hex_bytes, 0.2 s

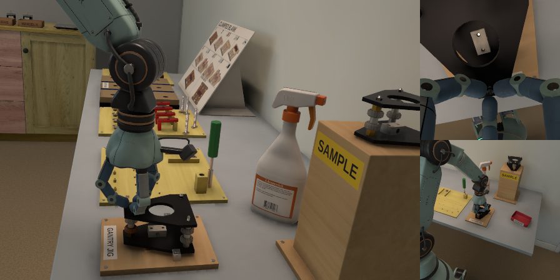R -100 369 631, 0 100 0, -53 0 -85, 11, tips 0 -13 133, 12 6 133, -12 7 133. Base. Camera 440, 3 34 94, 99 -10 0

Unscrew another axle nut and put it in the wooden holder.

8008008007F9805A6DFFF8008208007DF7ED8008217F3800800800800
